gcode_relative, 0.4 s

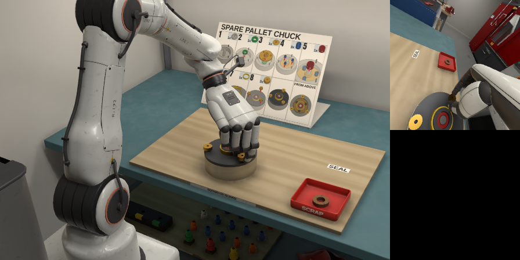R 520 -87 89, 1 -1 -100, -43 -90 1, 8, tips 21 46 176, 22 87 178, 10 64 90, -14 60 80, -31 59 72. Base. Camera -450 -595 776, 72 49 -49, 53 -85 -6

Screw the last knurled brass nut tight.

G91 G1 X0.5 Y1.5 Z-0.2 A0.2 B0.0 C-32.4 S0.0
M100 (ring) -0.1 1.4 -0.6
